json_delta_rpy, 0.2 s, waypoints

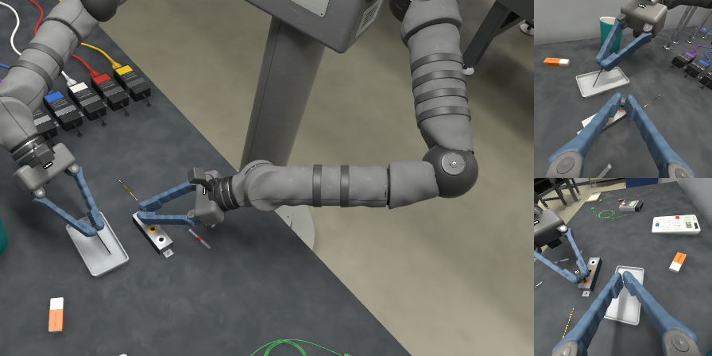R 686 -16 862, 4 83 -56, 100 -5 0, 1. L 590 28 846, 50 -71 -50, -82 -57 0, 6. Camera 1015 421 1732, -58 -23 -78, -55 82 17

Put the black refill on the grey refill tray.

{"right": {"position": {"x": 0.1, "y": -13.6, "z": -15.0}, "grip": 0.00}, "left": {"position": {"x": -0.2, "y": -0.1, "z": -0.1}, "grip": 0.03}}
